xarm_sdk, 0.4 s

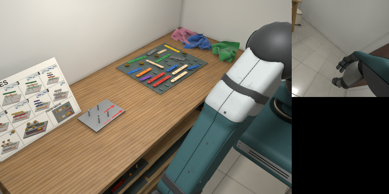R 95 624 224, 3 0 -100, 4 100 0, 28, tips 15 26 125, 24 68 125, 7 68 125. Base. Camera -49 720 924, 55 -54 -64, -68 -73 3
arm.set_servo_cartesian([95.1, 623.8, 223.5, -179.9, 1.5, 177.4])
arm.set_gripper_position(246)
arm.move_thumb(15.2, 25.5, 124.7)
arm.move_index(23.7, 68.4, 125.4)
arm.move_middle(6.5, 68.1, 125.4)
base.move(0.0, 0.0, 0.0)

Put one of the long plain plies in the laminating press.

arm.set_servo_cartesian([95.1, 623.1, 186.3, -179.9, 1.5, 177.4])
arm.move_thumb(15.1, 25.6, 124.7)
arm.move_index(23.7, 69.1, 125.5)
arm.move_middle(6.6, 68.0, 125.4)
